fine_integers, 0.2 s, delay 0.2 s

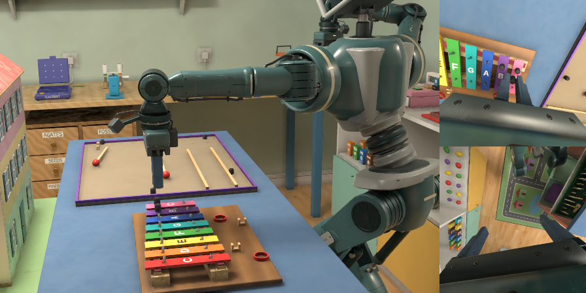R 339 -241 229, 0 0 -100, 0 100 0, 110. L 27 722 104, 2 -1 -100, 86 -50 2, 13. Base. Camera -964 1407 505, 73 -63 -26, -66 -75 -2
33946,-24133,22858,4,-31413,-8,11000,2665,72247,10406,27110,15572,181,1302,0,0,0

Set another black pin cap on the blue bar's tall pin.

33949,-24128,22843,3,-31415,2,11000,-2495,76068,9446,27186,15585,166,0,15,-10,0
